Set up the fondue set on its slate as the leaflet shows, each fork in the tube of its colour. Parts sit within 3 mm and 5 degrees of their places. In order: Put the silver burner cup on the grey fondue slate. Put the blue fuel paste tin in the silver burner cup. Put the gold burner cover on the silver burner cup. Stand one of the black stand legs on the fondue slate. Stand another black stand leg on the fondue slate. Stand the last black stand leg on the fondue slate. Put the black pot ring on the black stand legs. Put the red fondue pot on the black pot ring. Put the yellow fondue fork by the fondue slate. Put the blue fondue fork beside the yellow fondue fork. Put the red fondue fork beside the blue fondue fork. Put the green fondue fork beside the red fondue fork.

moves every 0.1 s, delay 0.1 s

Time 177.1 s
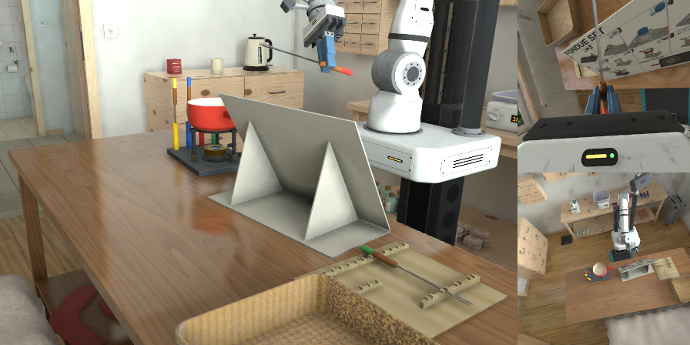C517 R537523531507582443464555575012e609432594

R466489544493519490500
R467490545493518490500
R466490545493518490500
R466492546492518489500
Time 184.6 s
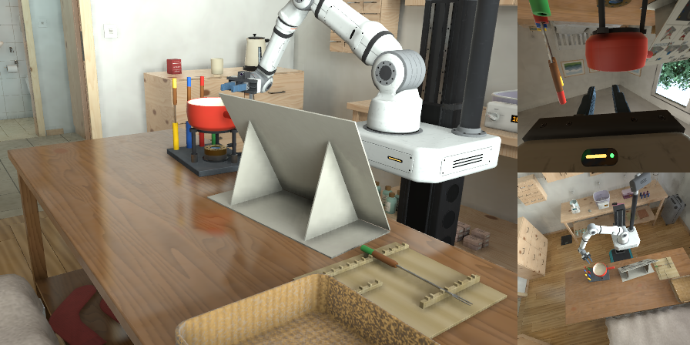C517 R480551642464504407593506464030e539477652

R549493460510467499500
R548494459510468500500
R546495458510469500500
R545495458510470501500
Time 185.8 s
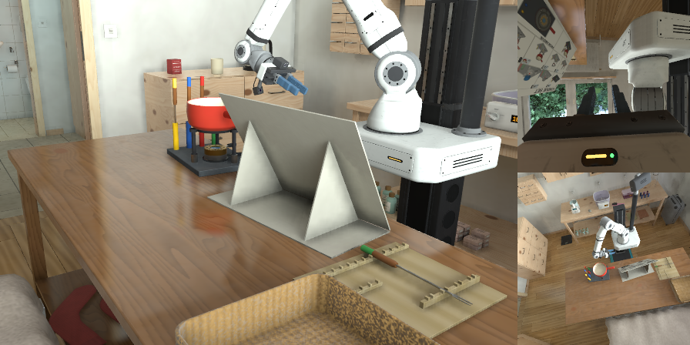C517 R534546589571542443561504579030e544446605

R534499457505475506500
R532499457505476507500
R531500456504476507500
R530501456503476507500
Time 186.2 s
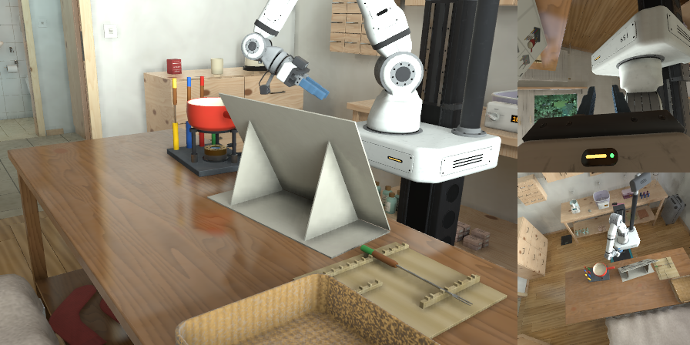C517 R546546573581552471532502595030e551440591

R529502455502476507500
R528503454501476508500
R527504454500476508500
R526505454499476508500
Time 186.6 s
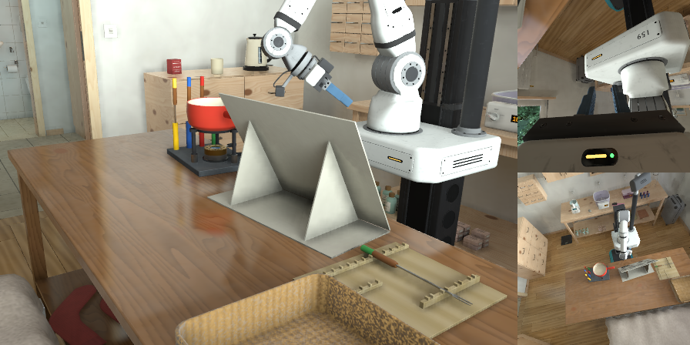C517 R558547554579561503496500600030e562437576

R524506453499475508500
R523506452498475508500
R522508451497475507500
R520509450496475507500
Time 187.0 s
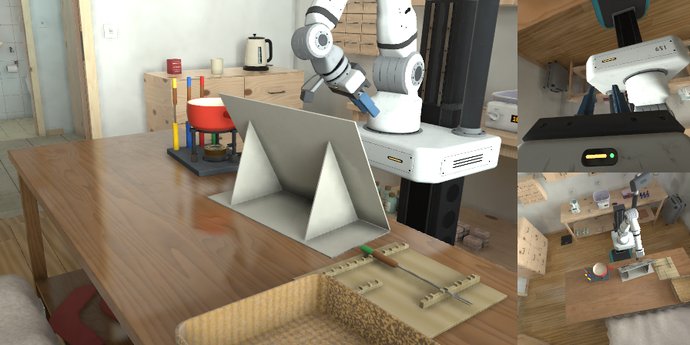C517 R568550531562571533455498589030e571438559

R518511449495474507500
R516512449494474507500
R514515448493473506500
R512517448492472505500
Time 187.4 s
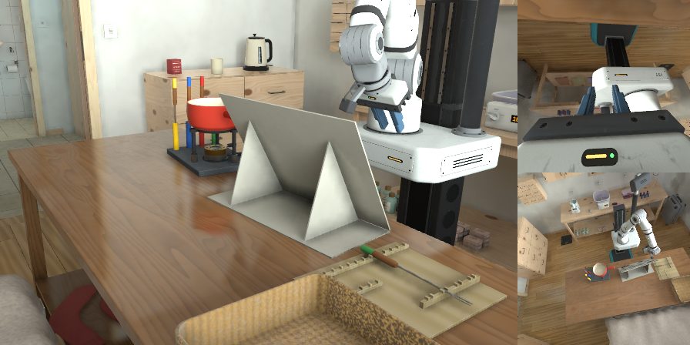C517 R574555510538579547424498565030e577443543

R509519447491472505500
R505521447491471504500
R501524447490470503500
R498527447490469502500
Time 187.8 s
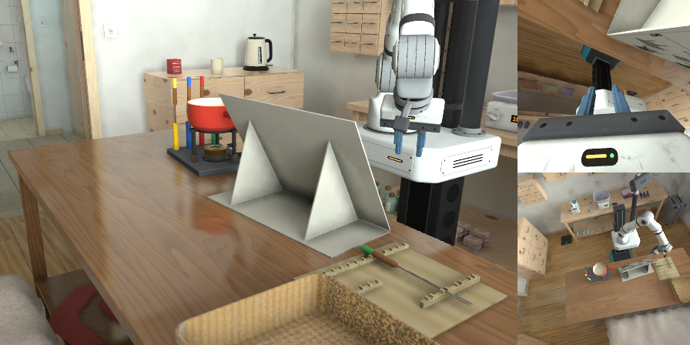C517 R576563490515586549405498533030e581449531

R493529449489469501500
R489531450489469500500
R483533453489469499500
R480535456490470498500
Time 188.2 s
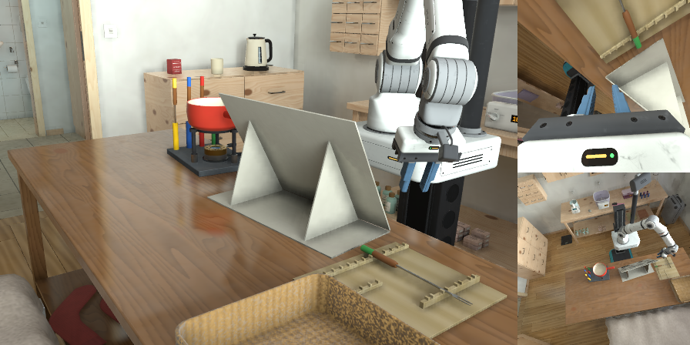C517 R570577466493593536402499482030e585462515

R477534461491472497500
R477531467492475497500
R481524476494481498500
R487517484496487499500
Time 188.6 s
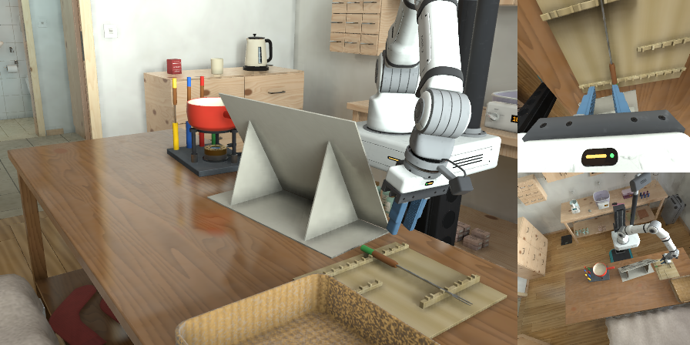C517 R562589453487596524413500451030e582470509

R493509492498493499500
hold
hold
hold
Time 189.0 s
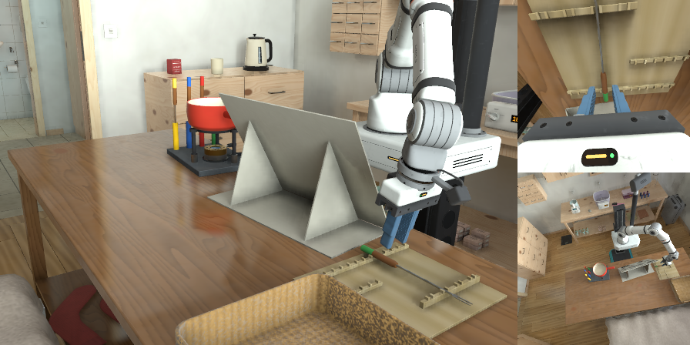C517 R559592450487597520417500444030e580473507

R500504501
R499509502
R498515503
R497519504
